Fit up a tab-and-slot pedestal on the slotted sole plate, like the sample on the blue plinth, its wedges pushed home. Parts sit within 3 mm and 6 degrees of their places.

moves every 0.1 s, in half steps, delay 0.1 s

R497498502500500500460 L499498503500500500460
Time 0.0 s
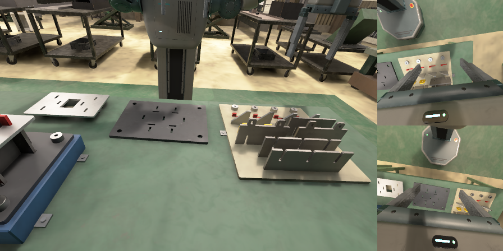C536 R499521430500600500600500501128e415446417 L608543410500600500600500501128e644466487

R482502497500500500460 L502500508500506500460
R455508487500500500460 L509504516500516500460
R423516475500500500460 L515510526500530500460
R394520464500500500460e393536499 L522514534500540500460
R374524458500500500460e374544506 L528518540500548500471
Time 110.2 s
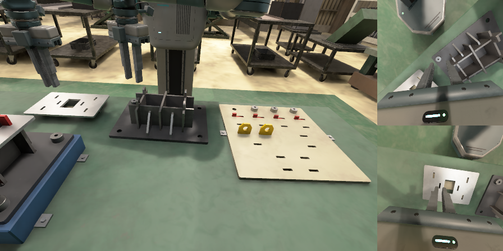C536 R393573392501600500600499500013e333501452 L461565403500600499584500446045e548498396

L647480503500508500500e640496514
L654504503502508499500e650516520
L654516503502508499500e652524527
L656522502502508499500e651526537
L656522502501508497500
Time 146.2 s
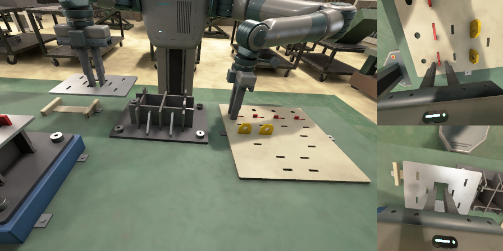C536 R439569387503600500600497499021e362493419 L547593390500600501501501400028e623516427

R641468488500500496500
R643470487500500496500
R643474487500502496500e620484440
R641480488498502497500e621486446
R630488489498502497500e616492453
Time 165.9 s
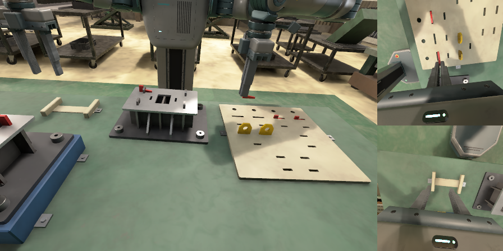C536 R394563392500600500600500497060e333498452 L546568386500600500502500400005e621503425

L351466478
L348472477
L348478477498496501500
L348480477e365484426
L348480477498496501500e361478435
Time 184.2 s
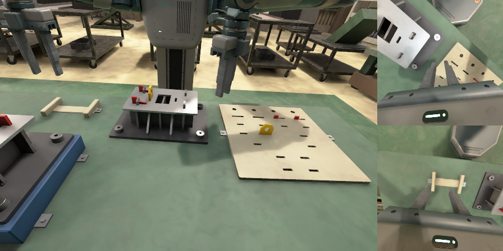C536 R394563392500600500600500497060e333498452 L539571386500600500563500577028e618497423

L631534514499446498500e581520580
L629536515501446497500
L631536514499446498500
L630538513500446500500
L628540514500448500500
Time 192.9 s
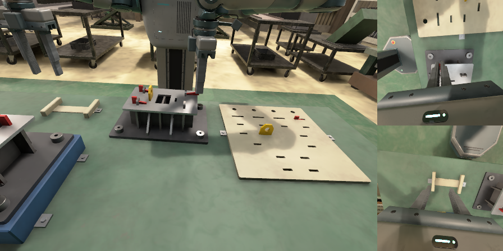C536 R394563392500600500600500497060e333498452 L514571391500600500508500400005e597497408

L498498508
L496498505499506503500
L496498500501512502500
L491500496501520502500
L487500494501522502500
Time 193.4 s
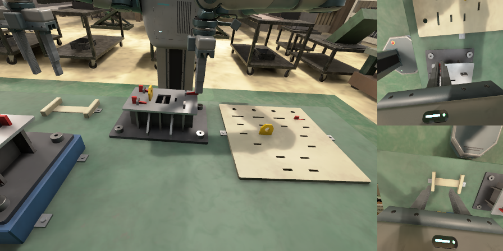C536 R394563392500600500600500497060e333498452 L514571391500600500505500400005e597498408

hold
hold
hold
L494500501499502503500
hold
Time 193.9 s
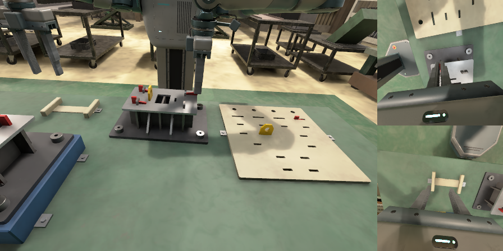C536 R394563392500600500600500497060e333498452 L513571390501600500497500400005e596498407

hold
L482500501
L470500501
L462500501
L460500502
L467500503
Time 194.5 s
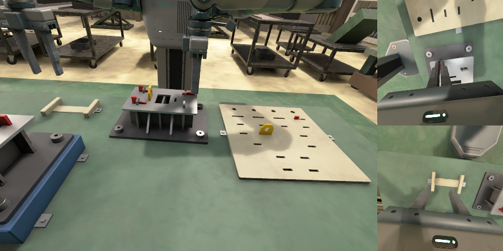C536 R394563392500600500600500497060e333498452 L509572390501600500497500400005e592498406

L476500502
hold
L489498502
L497498502
L501498502
hold
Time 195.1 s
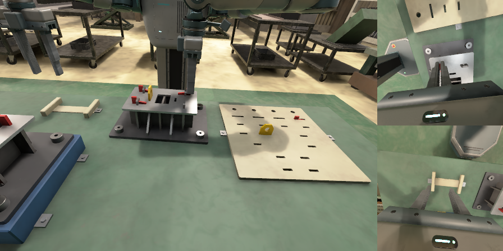C536 R394563392500600500600500497060e333498452 L507572390501600500497500400005e590498405

hold
hold
hold
L501498502500500500513
hold
hold
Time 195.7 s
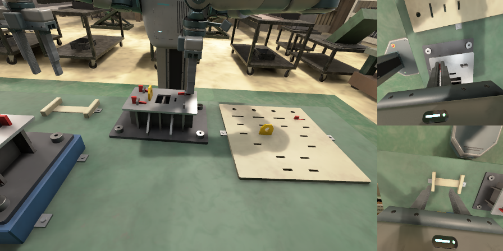C536 R394563392500600500600500497060e333498452 L507572390500600500496500400018e590498405

hold
L504486500
L509466499
L527454491498500501510
L560460479e548478528
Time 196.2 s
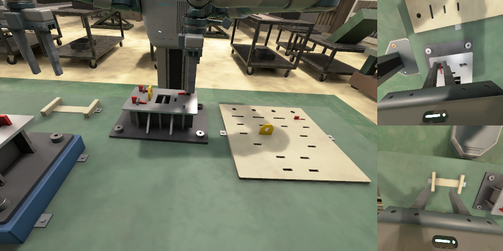C536 R394563392500600500600500497060e333498452 L508568390500600500496500400022e592496406

L594478466501498502500
L620498456
L633512451500496500500
L638518448
L641520448
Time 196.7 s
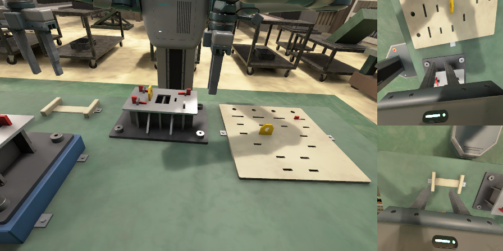C536 R394563392500600500600500497060e333498452 L529567381499600500498500400028e608498415

L641522448500498500500e577520557
L641524448
L642522446499496498500
L635530450
L625542453
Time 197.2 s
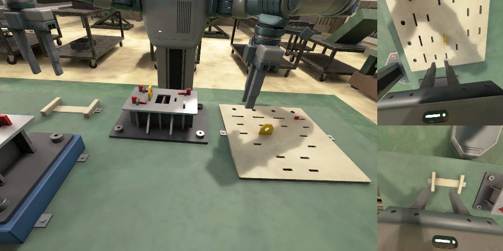C536 R394563392500600500600500497060e333498452 L556572370499600500500500400028e621502425

L600564465
L568588477e518544515
L535596489e507544505
L514588496e499538498
L504566500e497528495
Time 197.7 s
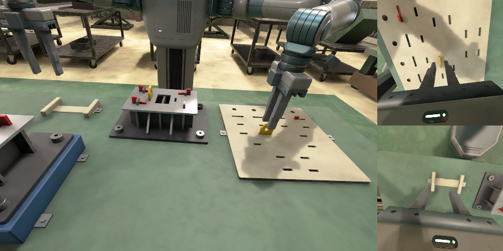C536 R394563392500600500600500497060e333497452 L569587365500600500500500400028e625510428

hold
hold
hold
L499500503
hold
hold
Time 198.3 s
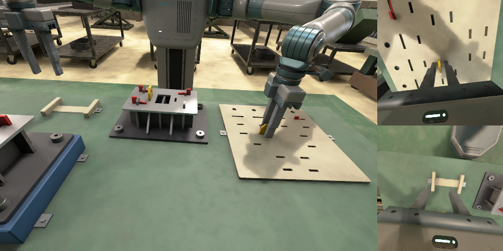C536 R394563392500600500600500497060e333497452 L569592365500600500500500400028e625511428

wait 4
L498498501500498500472
hold
hold
hold
L499486503
L498464504
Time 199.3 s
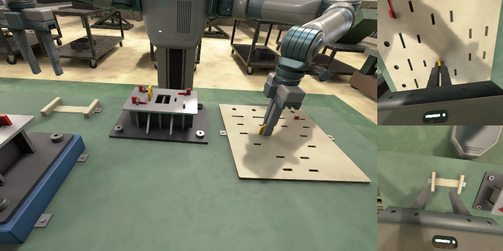C536 R394563392500600500600500497060e333497452 L569592365500600500501500400006e625511428

L484446505499490503500
L462436510499478503500
L439440514499464503500
L422446517501456502500
L416452519501450502500e465474467
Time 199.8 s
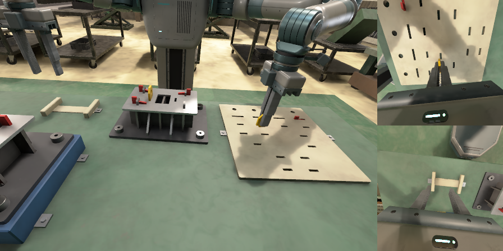C536 R394563392500600500600500497060e333497452 L562582367499600499516500401006e623507426

L411460522502448503500e461476465
L411464522502446503500e458476464
L411466522502446503500
L411468522502446503500
L410468520502448503500
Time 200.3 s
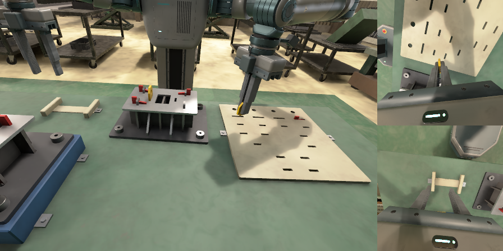C536 R394563392500600500600500497060e333498452 L544575370497600500550501413006e615503420

L410468520502448503500
L413468521502448503500
L413470521502446503500e448478466
L413470521502446503500e446476467
L413470521502446503500e442474467
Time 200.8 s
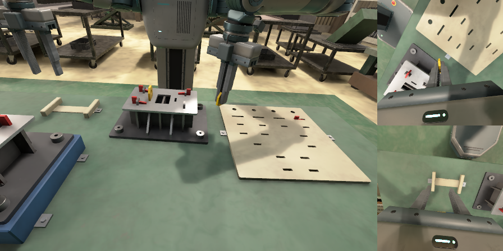C536 R394563392500600500600500497060e333497452 L527569374496600500577503436006e605499413

L411470522503446505500e440476468
L411470522503448505500
L411472522503448505500
L413476521505448504500
L413484521505446504500
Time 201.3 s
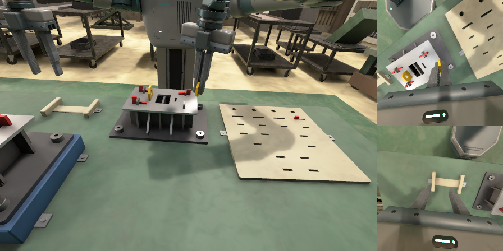C536 R394563392500600500600500497060e333498452 L509564378493600500594506467006e594494407

L419494519504450502500
L427508517504456502500
L444522514502466503500
L464538509502478503500
L482540506501488502500
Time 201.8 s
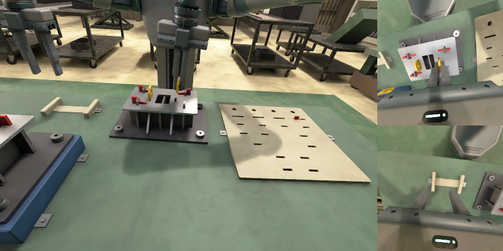C536 R393563392500600500600500497060e333498452 L496566380492600500600508494006e583494403

L493528504
hold
hold
hold
hold
hold
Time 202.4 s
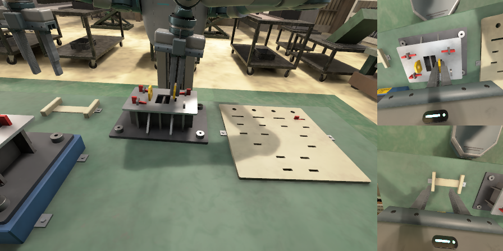C536 R394563392500600500600500497060e333498452 L495570381491600500600509497006e582496402

hold
L504498502
hold
L504498502
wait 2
L503506501e497498499
L503512501
L503512501
L504510502
L504506502
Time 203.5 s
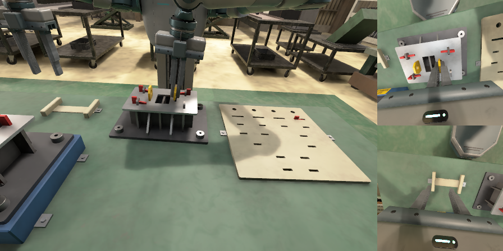C536 R394563392500600500600500497060e333498452 L495572380491600500600509497006e583496402

L506502503
L508502502
L510502501
L510502501
L508502502
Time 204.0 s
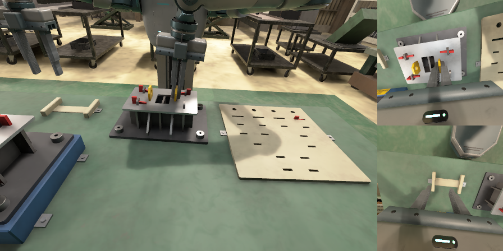C536 R394563392500600500600500497060e333498452 L496572380491600500600509497006e584497402

L506502503499498494500
L505504501498498489500
L502506503498500485500
L501508502500500484500
hold
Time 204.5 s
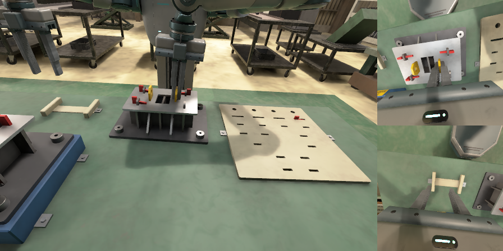C536 R394563392500600500600500497060e333498452 L496573381496600500600504497006e580496401

L501500502
L501500502
L501500502499500498500
hold
hold
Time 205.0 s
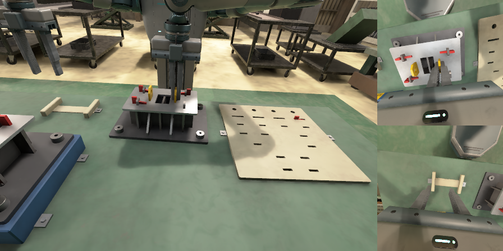C536 R394563392500600500600500497060e334497452 L496573381500600500600500497006e578495401

L501500502500500500512
hold
hold
hold
L502494503
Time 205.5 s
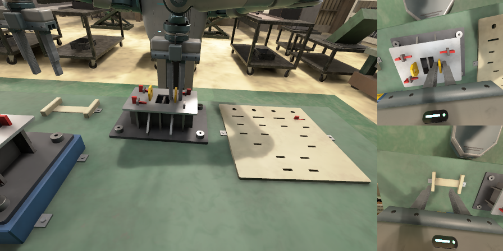C536 R394563392500600500600500497060e333498452 L496574380500600500600500497018e577495401

L502468503
L504438502
L511412503498496501500
L525404504498490501510
L555424507500478500500
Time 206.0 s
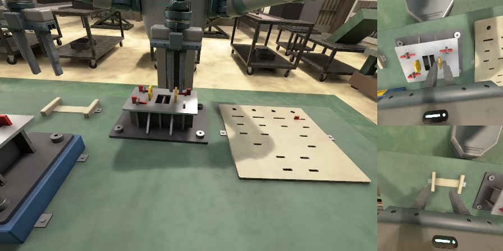C536 R394563392500600500600500497060e333498452 L497563381500600499600500499019e579489402

L584452509500466500500e570472533
L608486511500456500500e590490540
L623510512500450500500e603504547
L629526515500446500500e606512552
L629532515502446499500
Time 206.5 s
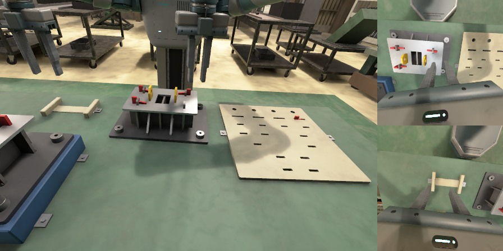C536 R394563392500600500600500497060e333497452 L516559382500600499596501526028e596487410

L629534515502446499500
L629534515500446500500
L631536514500446500500
L631536514500446500500
L631536514502446499500e587526574
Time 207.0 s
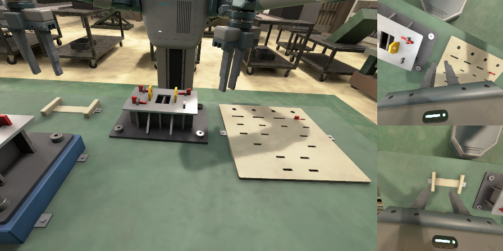C536 R394563392500600500600500497060e333498452 L541566384500600499581501559028e617492423

L629536515502446499500
L629534515499446498500
L629534515499446498500
L629534515499446498500
L629536515500446500500
